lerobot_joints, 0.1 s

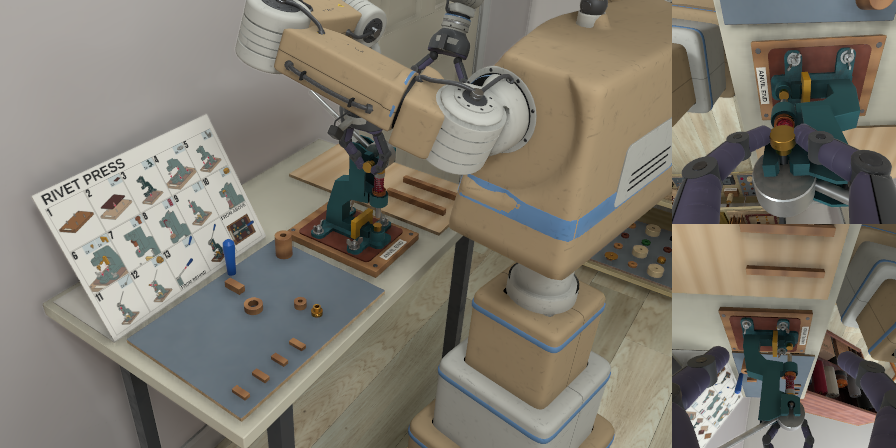R joints 112 35 -110 94 -58 33 -32, 416 -163 261, -8 45 -89, -99 -17 0, 89, tips 0 -53 146, 0 53 146. L joints 109 23 -102 115 -68 11 13, 348 114 227, 3 -19 -98, 99 16 0, 16, tips 0 15 145, 0 -17 146. Torso joints 560. Base. Camera -429 935 853, 60 -57 -56, -69 -72 0
{"right_j1.pos": 111.9, "right_j2.pos": 35.1, "right_j3.pos": -110.2, "right_j4.pos": 94.1, "right_j5.pos": -57.6, "right_j6.pos": 33.2, "right_j7.pos": -32.3, "right_grip.pos": 71, "right_thumb_x.pos": 0.0, "right_thumb_y.pos": -53.4, "right_thumb_z.pos": 145.8, "right_index_x.pos": 0.0, "right_index_y.pos": 52.6, "right_index_z.pos": 146.5, "left_j1.pos": 109.4, "left_j2.pos": 23.2, "left_j3.pos": -101.7, "left_j4.pos": 115.2, "left_j5.pos": -67.7, "left_j6.pos": 11.1, "left_j7.pos": 13.4, "left_grip.pos": 12, "left_thumb_x.pos": 0.0, "left_thumb_y.pos": 15.4, "left_thumb_z.pos": 145.3, "left_index_x.pos": 0.0, "left_index_y.pos": -16.8, "left_index_z.pos": 146.2, "t1.pos": 559.6, "forward.pos": 0.0, "left.pos": 0.0, "turn_left.pos": 0.0}

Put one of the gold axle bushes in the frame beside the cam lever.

{"right_j1.pos": 111.9, "right_j2.pos": 35.1, "right_j3.pos": -110.2, "right_j4.pos": 94.1, "right_j5.pos": -57.6, "right_j6.pos": 33.2, "right_j7.pos": -32.3, "right_grip.pos": 71, "right_thumb_x.pos": 0.0, "right_thumb_y.pos": -53.4, "right_thumb_z.pos": 145.9, "right_index_x.pos": 0.0, "right_index_y.pos": 53.0, "right_index_z.pos": 146.4, "left_j1.pos": 109.3, "left_j2.pos": 22.3, "left_j3.pos": -101.5, "left_j4.pos": 114.6, "left_j5.pos": -67.7, "left_j6.pos": 11.1, "left_j7.pos": 13.8, "left_grip.pos": 0, "left_thumb_x.pos": 0.0, "left_thumb_y.pos": 2.9, "left_thumb_z.pos": 139.8, "left_index_x.pos": 0.0, "left_index_y.pos": 2.4, "left_index_z.pos": 138.3, "t1.pos": 559.6, "forward.pos": 0.2, "left.pos": 0.0, "turn_left.pos": 0.0}
